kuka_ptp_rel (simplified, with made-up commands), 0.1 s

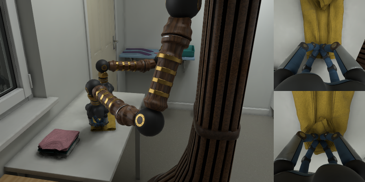R joints 65 27 -97 102 27 -98 65, 549 -177 823, 0 0 -100, 88 -47 0, 17, tips 0 -19 178, 16 0 177, 0 18 178, -18 0 178. L joints 72 28 -111 107 39 -78 104, 512 35 830, 7 -37 -93, -50 -82 29, 4, tips 0 11 177, 11 0 176, 1 -12 176, -12 1 176. Torso joints 509. Base. Camera 85 1178 1521, 17 -91 -38, -98 -18 -1

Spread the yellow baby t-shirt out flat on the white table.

R: GRIP(18.2)
L: PTP_REL {A1 0.15, A2 0.01, A3 -0.24, A4 0.00, A5 -0.05, A6 0.11, A7 0.03}
L: GRIP(0.0)
